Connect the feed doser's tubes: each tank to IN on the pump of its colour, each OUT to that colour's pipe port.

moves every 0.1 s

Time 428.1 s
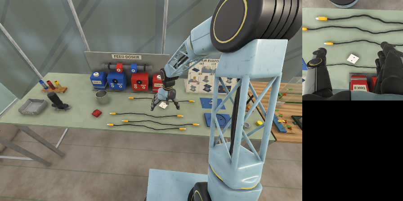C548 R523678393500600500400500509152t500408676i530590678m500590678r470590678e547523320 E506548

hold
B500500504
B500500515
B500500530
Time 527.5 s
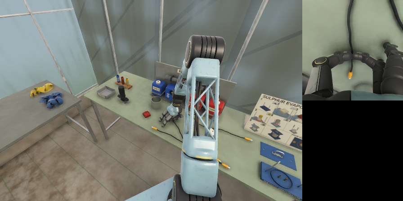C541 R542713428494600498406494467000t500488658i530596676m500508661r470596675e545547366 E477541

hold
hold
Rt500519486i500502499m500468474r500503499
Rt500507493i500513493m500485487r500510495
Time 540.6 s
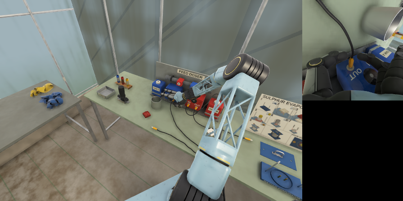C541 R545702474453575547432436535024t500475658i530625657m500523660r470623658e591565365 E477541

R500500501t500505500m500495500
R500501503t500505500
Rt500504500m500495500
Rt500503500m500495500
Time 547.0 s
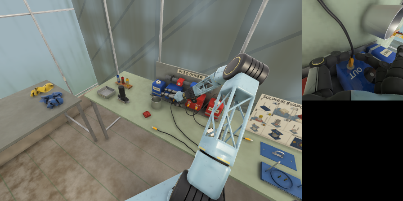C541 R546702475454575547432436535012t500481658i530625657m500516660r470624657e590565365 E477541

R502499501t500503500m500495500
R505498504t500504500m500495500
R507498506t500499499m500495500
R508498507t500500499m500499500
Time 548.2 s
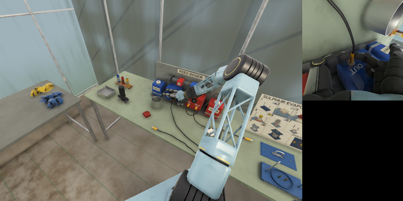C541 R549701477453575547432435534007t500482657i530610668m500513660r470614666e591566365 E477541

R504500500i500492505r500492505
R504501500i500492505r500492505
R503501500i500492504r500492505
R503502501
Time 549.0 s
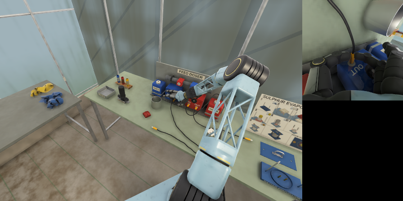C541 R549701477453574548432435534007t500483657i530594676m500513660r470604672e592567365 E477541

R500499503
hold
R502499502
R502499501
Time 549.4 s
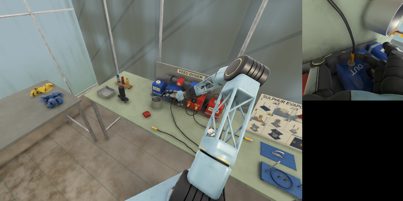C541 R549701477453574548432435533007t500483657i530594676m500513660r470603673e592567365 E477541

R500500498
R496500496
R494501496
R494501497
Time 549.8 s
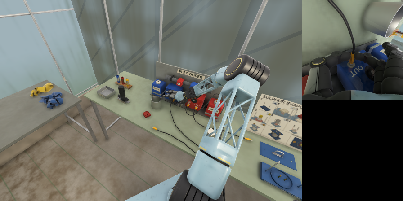C541 R548701476453575547432435534007t500483657i530594676m500513660r470599675e592566364 E477541

R496500498
Rt500521487i500500501m500466474r500498500
Rt500518489i500496502m500470478r500496501
R500500500t500515492i500493503m500474483r500494503
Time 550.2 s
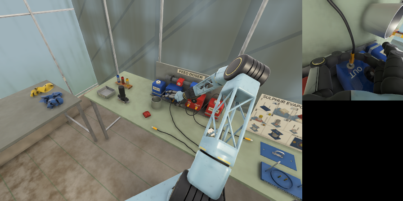C541 R547701476453575547432435535007t500483657i530593677m500513661r470595676e592566364 E477541

Rt500512494i500493503m500479487r500492503
R501500502t500511495i500498501m500481489r500496502
R502500504t500511494i500503499m500480488r500500499
R500500500t500512494i500505498m500479487r500503498
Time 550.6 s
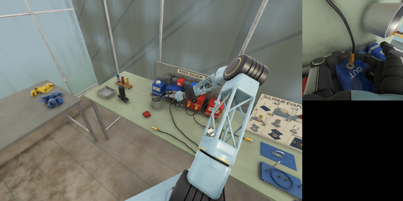C541 R547702476453575547432435535008t500482658i530590678m500514661r470590678e591566365 E477541

Rt500513492m500477485r500504498
Ri500503499
Ri500502499
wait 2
Rt500511494m500480488
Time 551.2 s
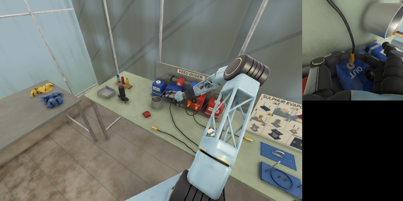C541 R547702476453575547432435535008t500482658i530594677m500514661r470594676e591566365 E477541

Rt500505498m500491496
Rt500499500m500499500
Rm500500499
Rm500500499
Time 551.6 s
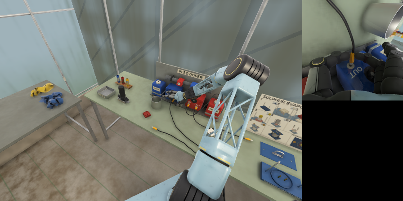C541 R547701476453575547432435535011t500481658i530594676m500515662r470594676e592566365 E477541

Rt500499499m500500499
Rt500498499m500501499
Rt500494500i500507497m500506499r500507497
Rt500492500i500516491m500509498r500516491
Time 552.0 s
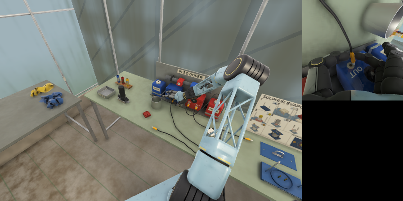C541 R547701476453575547432435535015t500479658i530595676m500517661r470595676e591566365 E477541

Rt500495500i500517491m500506499r500517491
Rt500499500i500516490r500516490
Ri500514490r500514491
Rt500502500i500512490m500499500r500512491
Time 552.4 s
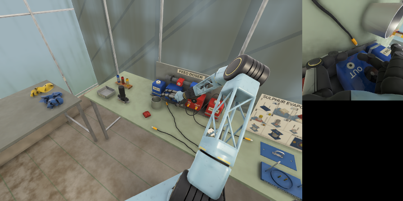C541 R547701476453575547432435535025t500474658i530613666m500523660r470613666e591566365 E477541

Ri500509493r500509493
Ri500506496
R498500498r500503497
R496500495
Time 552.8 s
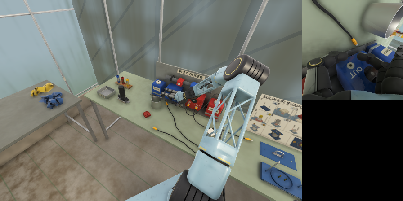C541 R547702476453575547432435535023t500476658i530625657m500522660r470624658e592566365 E477541

R497500495
Ri500501499
hold
R499500500
hold
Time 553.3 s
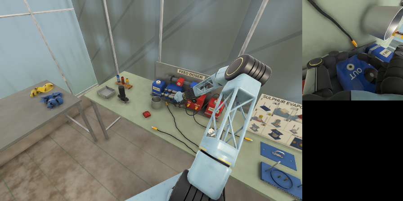C541 R546702475453575547432435535023t500476658i530623658m500522660r470625657e592566364 E477541

Ri500502498
R500497497t500502500m500498500
R502491490t500502499i500501499m500496499r500499501
R502486484499498499500t500501500i500502498m500500501r500500501
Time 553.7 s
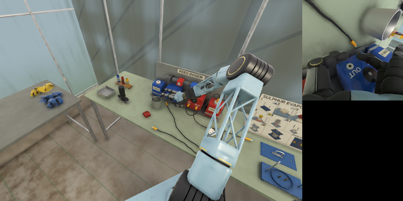C541 R546699472453575547432436535020t500477657i530623659m500520659r470624657e593564362 E477541

R500483479497493496500t500502499i500502498m500498499
R495484480495487493500t500505498i500499501m500492497r500494505
R492486484492481489500t500501500i500503497m500500501r500499500e456477506
R492490487490478486500m500502501r500503497e457484510
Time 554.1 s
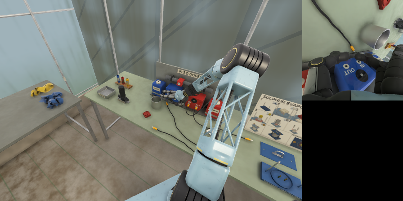C541 R544694465454583532419446524014t500479657i530622660m500517659r470618662e582554361 E477541

R492492488490476482500r500505496e454488512
R491493488491475481500r500505496
R490495487492474479500i500504496r500505496
R492499486493473477500r500502498
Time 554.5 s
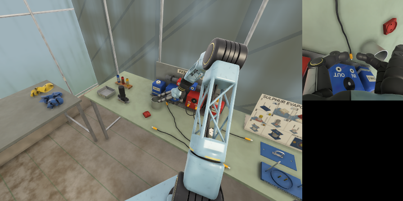C541 R542692458471595509404471497019t500478657i530622659m500520660r470624658e564550365 E477541

R494505488494474477500
R494511493496477479500
R496516499498483484500
R497520501499489489500
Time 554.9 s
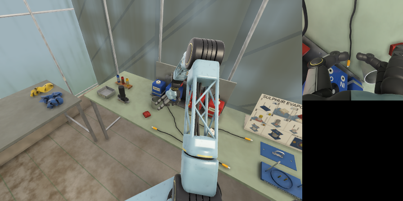C541 R541697456494600500405495470019t500478657i530622659m500520660r470624657e547550369 E477541

R499517501499495494500
hold
hold
hold
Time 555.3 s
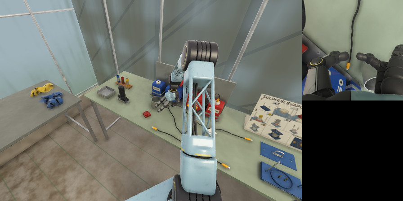C541 R540700456498600499405498468019t500478657i530622659m500520660r470624657e544552372 E477541

R500502499
R501507499
R502513498
R502519498
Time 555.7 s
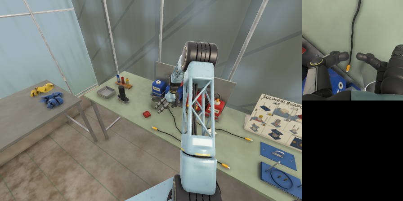C541 R541704456498600499405498468019t500478657i530622659m500520660r470624657e544554373 E477541

R502521498
R502521498
R502520499
R501517500
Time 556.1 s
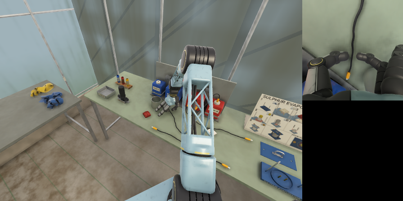C541 R541712455498600499405498468019t500478657i530622659m500520660r470624657e545558376 E477541

R500512500
R500508500
R500506500
hold
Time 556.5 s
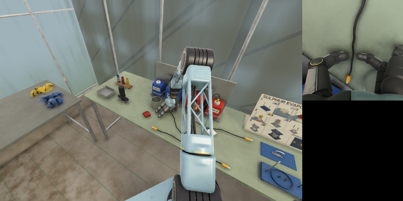C541 R542715455498600499405498468018t500479657i530622659m500520660r470624657e545561378 E477541

Rt500499501
hold
Rt500499502m500500501
Rt500500502i500503497m500499501
Rt500504501m500496500
Rm500495500
Ri500503497m500495500
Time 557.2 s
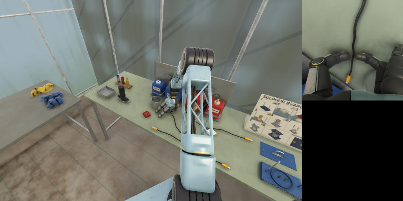C541 R542715455498600499405498468012t500481657i530621660m500516660r470624657e545561378 E477541

Rt500503500m500495500
Rt500503501m500495500
R499502499m500495500
Rt500503501m500495501
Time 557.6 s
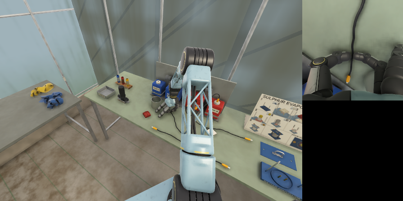C541 R542715455498600500405498468004t500484657i530621661m500511660r470624657e545561378 E477541

Rt500503500m500495500
Rt500504500m500495500
Rt500504500m500495500
Rm500495500
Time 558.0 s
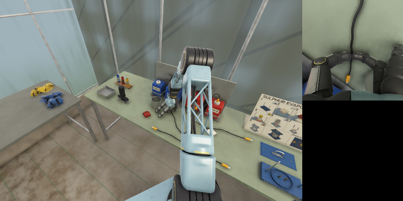C541 R541715455498600499405498468000t500486658i530621661m500508661r470624657e545560378 E477541

Rt500507496i500502498m500487492r500497502
Rt500516490i500499501m500474481r500493506
R500502499t500523484i500495504m500465470r500493506
R500498498i500493505r500492506
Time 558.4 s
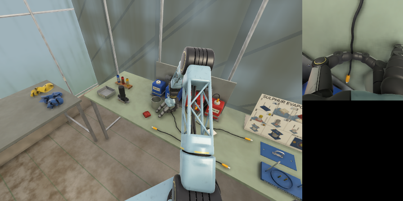C541 R541715455498600499405498468000t500487658i530617663m500508661r470618662e545560378 E477541

R500493495t500522484i500492506r500492506
R501489489t500522484i500492506r500492506
R501488482t500523483i500492505m500464469r500492505
R502491473i500495503r500492505
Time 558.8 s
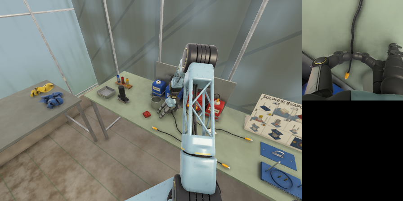C541 R542711450498600499405498468000t500487658i530607671m500508661r470608669e545556374 E477541

R502494467r500492505e498480484
R502498463i500496502r500492505
R502500463i500495503r500493504
R503501467i500495503r500496502
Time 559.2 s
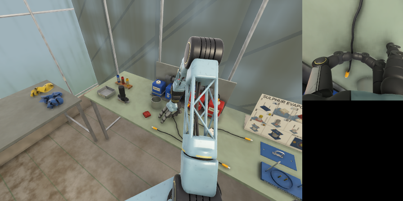C541 R543710435498600500405498468000t500487658i530603673m500508661r470600675e545548368 E477541

R503502471i500495502
R502503479i500497501r500499500
R501503486i500498501r500498500
R501501493i500496502r500498501
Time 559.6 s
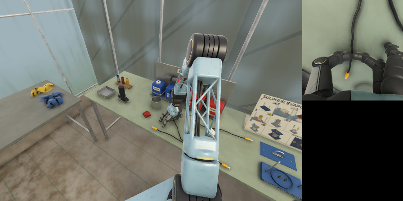C541 R543711427498600499405498468000t500487658i530599675m500508661r470597675e546545365 E477541

Rr500497501
R500500500i500497501
Ri500498500
hold
Rt500516488i500508496m500474478r500508496
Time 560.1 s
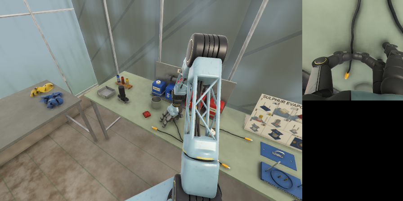C541 R543711427498600499405498468000t500487658i530595676m500508661r470595676e546545365 E477541

Rt500502496i500520489m500494492r500520489
Rt500492499i500522487m500510498r500519489
Rt500490500i500520487m500513499r500520487
Rt500489501i500514489m500514501r500514489
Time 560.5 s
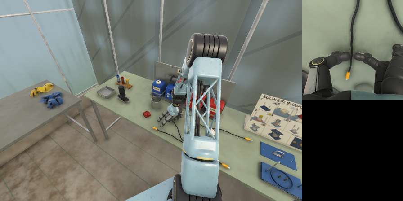C541 R543711427498600499405498468013t500481657i530619662m500517659r470618663e546545365 E477541

Rt500494501m500507501r500510492
Rt500498500
R500499500m500499500r500504496
R497492502r500502498
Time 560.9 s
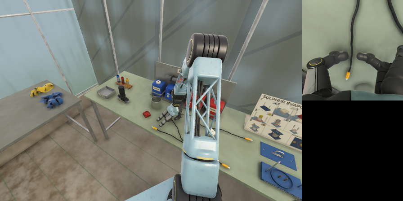C541 R543711427498600499405498468021t500477657i530625657m500521660r470623658e546545365 E477541

R492484506500501500500
R484482515500506500500r500503497
R479485525500511499500
R486486535500514499500
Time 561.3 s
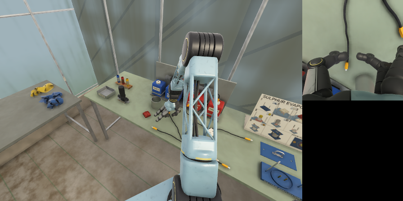C541 R537704434498600499403498477020t500477657i530625657m500520660r470622659e541543364 E477541

R497485539500514500500
R507489535500511501500
R508495528500506501500
R504499516
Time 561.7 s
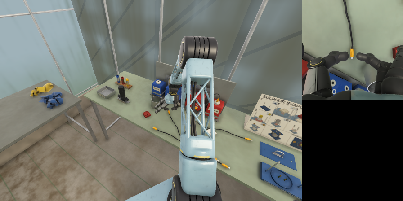C541 R539700448497600499400497491020t500477657i530625657m500520660r470622659e540547368 E477541

hold
R500499500501500500500
hold
R500501500
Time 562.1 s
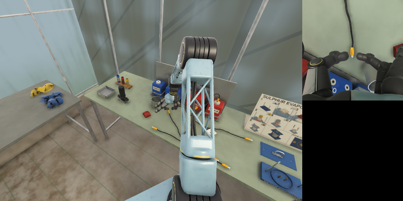C541 R539700448497600500400497491020t500477657i530625657m500520660r470622659e540548368 E477541

R501506499500499500500
R501512498500498500500
R501517497500497500500e498507507
R501520497501496500500e498509508
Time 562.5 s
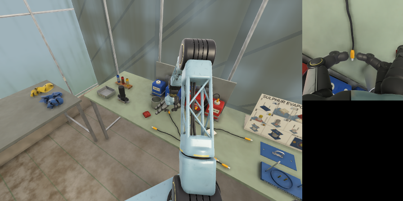C541 R539706447497600500401497488020t500477657i530625657m500520660r470622659e540550370 E477541

R500520497e500510508
R500518498500498500500e501510508
R500515499e501508507
R500513500e501507506
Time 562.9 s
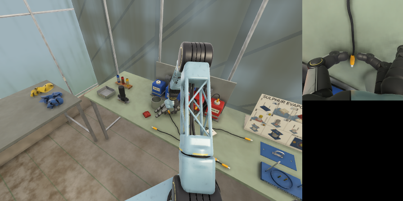C541 R539713447497600500401497485020t500477657i530625657m500520660r470622659e540554373 E477541

R500509500e500505504
R500505500e500503502
Re500501500
hold
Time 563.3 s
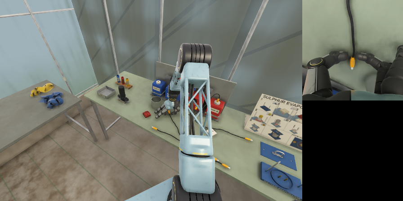C541 R539715447497600500401497485020t500477657i530625657m500520660r470622659e541556375 E477541

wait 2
Rt500503500m500497500r500502498
Rt500505500m500495500
hold
Rt500504500m500495500r500503497
Rt500503500m500495500
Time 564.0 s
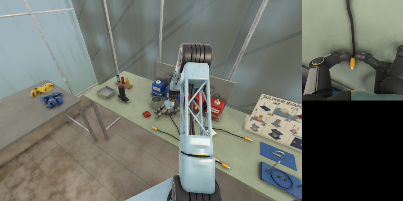C541 R539715447497600500401497485011t500482657i530625657m500515660r470621660e540555374 E477541

Rt500503500m500495500
Rt500503500m500495500
Rt500504500m500495500
Rt500501500m500495500
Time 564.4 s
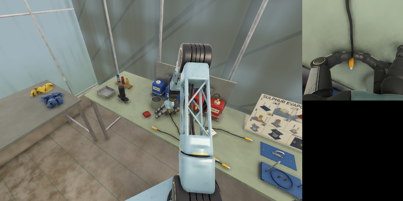C541 R539715447497600500401497485003t500484658i530625657m500510660r470621661e540555374 E477541

Rt500499500m500495500
Rm500494499
Rm500494499
Rt500506497i500499501m500492495r500503497
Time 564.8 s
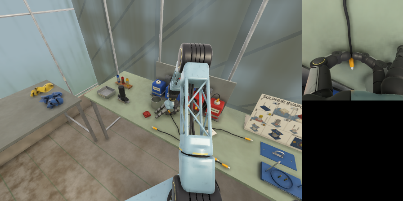C541 R539714447497600500401497485002t500483658i530625657m500507661r470621661e540555374 E477541

Rt500515492i500494505m500480485r500500499
Rt500523486i500493506m500469474r500497503
Rt500519488i500492506m500473478r500494505
R500497499t500514492i500492506m500477484r500491506
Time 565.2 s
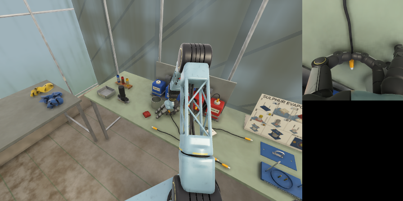C541 R539715447497600500401497485000t500487657i530618662m500506660r470617664e540555374 E477541

R500493499t500511494i500492506m500482488r500490507
R500489500t500512493i500492505m500480486
R500485500t500515491i500492505m500476483r500493505
R500481500t500512493i500492505m500480487r500494504
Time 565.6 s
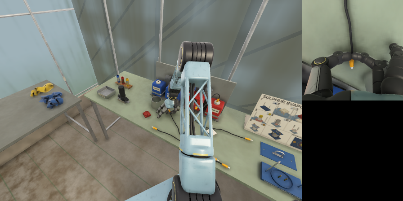C541 R539711447497600500401497485000t500487657i530608669m500506660r470607671e541553372 E477541

R500479500t500510494i500492505m500483489r500497502
R500479500t500511494i500492505r500502499
R500481500i500491504
R500487500r500503498
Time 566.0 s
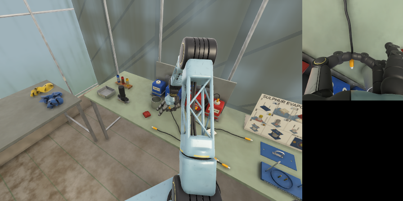C541 R539702447497600500401497485000t500487657i530599674m500506660r470606671e540548368 E477541

R500494500i500495502m500482488
hold
hold
R500491500
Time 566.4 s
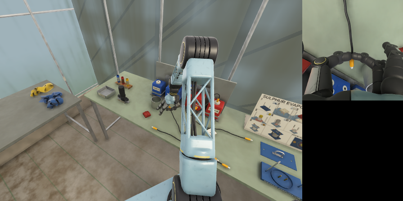C541 R539701447497600500401497485000t500487657i530594676m500506660r470605672e540547368 E477541

R500481501500502501500
R499475502501507506500
R499477504501513512500
R501482511503519518500t500512493m500480487
